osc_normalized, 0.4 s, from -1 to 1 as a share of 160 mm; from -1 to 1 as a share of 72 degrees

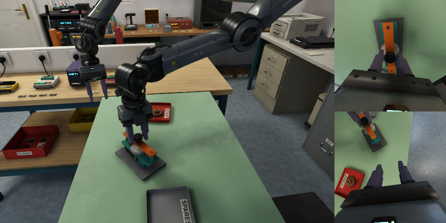R 620 -225 1016, 19 62 -76, 96 -29 0, 44. L 604 25 966, 0 0 -100, -98 19 0, 38. Base. Camera 854 489 1401, -53 -65 -54, -77 63 -1

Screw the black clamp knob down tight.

[0.000, 0.000, 0.000, 0.000, 0.000, 0.000, 0.06, 0.003, -0.002, 0.000, 0.000, 0.002, 0.683, 0.20, 0.000, 0.000, 0.000]
